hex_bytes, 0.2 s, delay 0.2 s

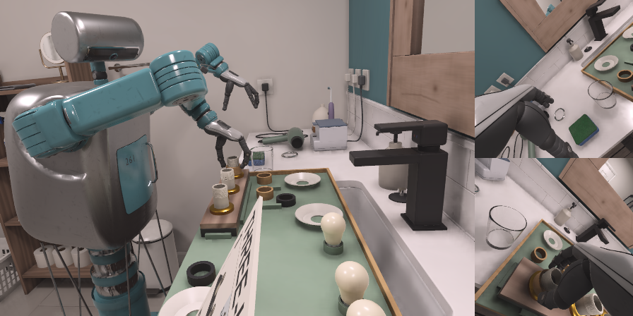R -39 276 900, 0 100 0, 95 0 -30, 47, tips 15 15 125, 24 77 125, 6 77 126. L -3 141 1178, 0 100 0, -99 0 11, 96, tips 15 12 123, 21 -106 124, 4 -106 125. Base. Camera 368, -3 28 96, 100 9 0

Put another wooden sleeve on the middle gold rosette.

8088107368018036FF60F800800800800800800800800800800800800800800800000800800800800800800800800800800800800
